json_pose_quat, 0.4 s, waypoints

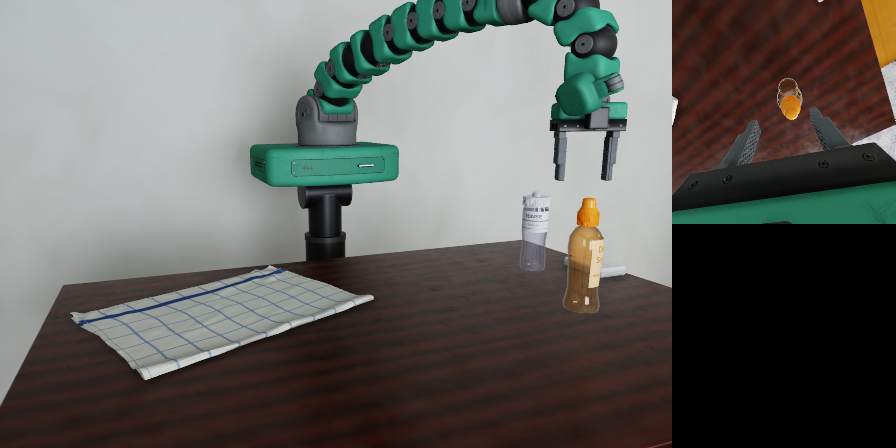R 726 242 247, 0 0 -100, 35 94 0, 70. Camera 1467 -467 347, -93 32 -20, 33 95 -1
{"arm": {"position": [0.726, 0.242, 0.247], "rotation": [0.001, -0.180, -0.984, 0.000], "gripper": 0.070}}

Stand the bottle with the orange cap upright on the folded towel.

{"arm": {"position": [0.733, 0.250, 0.244], "rotation": [-0.001, -0.172, -0.985, -0.001]}}
